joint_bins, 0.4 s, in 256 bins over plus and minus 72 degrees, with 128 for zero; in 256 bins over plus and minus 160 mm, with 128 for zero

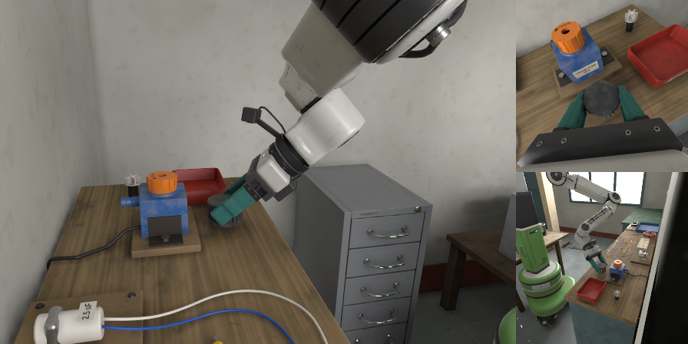R joints -38 70 132 128 3 -75 81, 681 -151 817, 69 -25 -68, -34 -94 0, 56. Torso joints 486. Camera 789 489 1100, -23 -92 -32, -97 24 2

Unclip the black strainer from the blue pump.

128 127 130 126 130 129 127 196 128
